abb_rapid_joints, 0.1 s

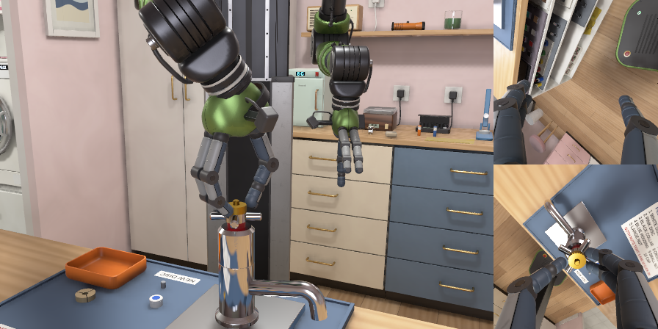R joints -15 50 32 37 -97 69, 664 8 188, 0 0 -100, 59 -81 0, 28, tips 0 -23 145, 12 23 147, -12 22 147. L joints 0 -39 129 0 -104 0, 254 221 121, 44 0 -90, -90 0 -44, 126, tips 0 75 145, 12 -74 147, -12 -74 147. Torso joints 817. Base. Camera 1268 41 375, -97 -3 -22, -3 100 0
T_ROB_R: MoveAbsJ [-15.3,50.1,31.9,37.4,-96.7,68.9], vmax, fine, tool0;
T_ROB_R: g_MoveTo 28.1;
T_ROB_R: Set_thumb [0.0,-22.5,145.1];
T_ROB_R: Set_index [11.5,22.9,147.1];
T_ROB_R: Set_middle [-11.5,22.4,146.7];
T_ROB_L: MoveAbsJ [-0.2,-38.7,128.6,0.1,-103.6,0.2], vmax, fine, tool0;
T_ROB_L: g_MoveTo 126.1;
T_ROB_L: Set_thumb [0.0,75.2,145.4];
T_ROB_L: Set_index [11.5,-74.1,146.5];
T_ROB_L: Set_middle [-11.5,-74.1,146.5];
Set_torso [816.7];
Set_base [0.0,0.0,0.0];

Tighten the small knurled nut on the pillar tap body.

T_ROB_R: MoveAbsJ [-15.3,50.5,31.2,37.3,-96.6,68.6], vmax, fine, tool0;
T_ROB_R: g_MoveTo 28.3;
T_ROB_R: Set_thumb [0.0,-22.7,145.2];
T_ROB_R: Set_index [11.5,22.7,147.0];
T_ROB_R: Set_middle [-11.5,23.2,146.9];
T_ROB_L: MoveAbsJ [-0.1,-38.7,128.5,0.1,-103.7,0.1], vmax, fine, tool0;
